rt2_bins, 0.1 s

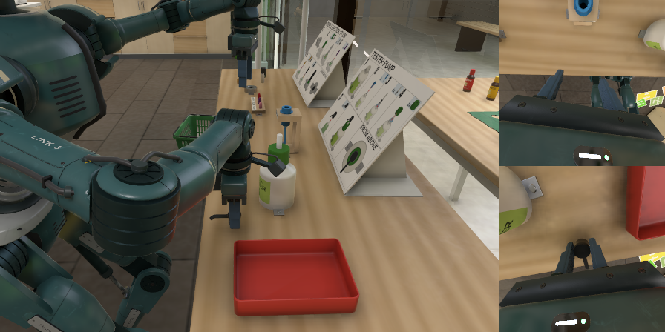R 422 -89 849, 0 1 -100, -1 -100 -1, 28. L 453 272 1039, -1 0 -100, -21 -98 0, 67. Base. Camera 430 -680 1317, 3 86 -50, 100 -3 0

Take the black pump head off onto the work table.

0 128 128 125 128 128 128 214 128 128 128 128 128 128 101 128 128 128
